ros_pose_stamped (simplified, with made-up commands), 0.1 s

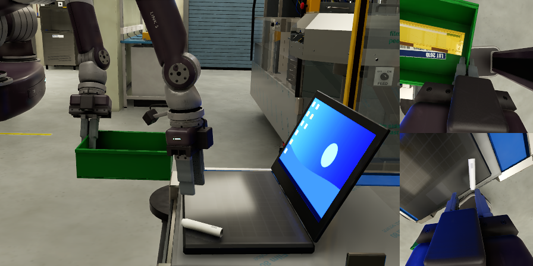R 468 -327 885, 10 -3 -99, -57 -82 -3, 40. L 260 -67 894, -9 -46 -88, -98 20 0, 8. Camera 311 -1056 1206, 22 94 -28, 98 -22 2
right_pose: {position: {x: 0.4676, y: -0.3268, z: 0.8852}, orientation: {x: 0.953, y: -0.298, z: 0.052, w: 0.000}}
right_gripper: {position: 0.0397}
left_pose: {position: {x: 0.2596, y: -0.0670, z: 0.8939}, orientation: {x: 0.612, y: -0.753, z: 0.154, w: 0.186}}
left_gripper: {position: 0.0081}

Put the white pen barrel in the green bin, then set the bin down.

right_pose: {position: {x: 0.4879, y: -0.3569, z: 0.8569}, orientation: {x: 0.942, y: -0.335, z: 0.039, w: 0.009}}
left_pose: {position: {x: 0.2598, y: -0.0667, z: 0.8944}, orientation: {x: 0.611, y: -0.753, z: 0.157, w: 0.186}}
left_gripper: {position: 0.0061}
